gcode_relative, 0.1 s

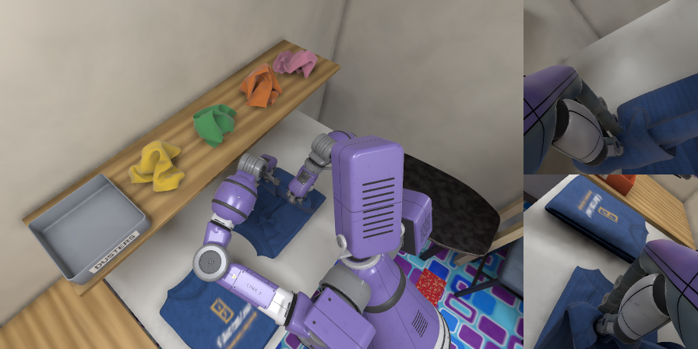R 360 -98 958, -1 0 -100, 10 100 0, 1, tips 14 34 125, 21 49 125, 4 51 127, -13 47 122. L 506 -100 957, 0 0 -100, -30 95 0, 1, tips 14 -37 125, 21 -54 126, 4 -52 126, -13 -48 122. Base. Camera 156 346 1826, 36 -42 -83, -76 -65 0

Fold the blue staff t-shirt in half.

T1 G91 G1 X0.0 Y0.0 Z0.0 A0.0 B0.0 C0.0 S0.5
T2 G91 G1 X0.0 Y0.0 Z0.0 A0.0 B0.0 C0.0 S0.0
M100 (base) -0.1 7.3 0.0
